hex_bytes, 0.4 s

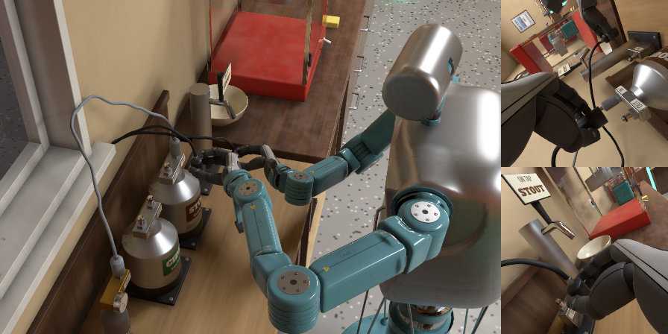R -32 1245 1374, -94 25 24, 25 0 97, 20, tips 15 26 124, 22 60 125, 4 62 125. L -113 1092 1180, -89 24 40, -41 0 -91, 19, tips 14 -28 124, 19 -63 125, 3 -62 126. Base. Camera 2148, 0 68 73, 100 -1 0

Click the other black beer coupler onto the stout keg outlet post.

800800800800800800F2F800800800800800800800800800800800800800800800F3E80080080080080080080080080080063E7FB
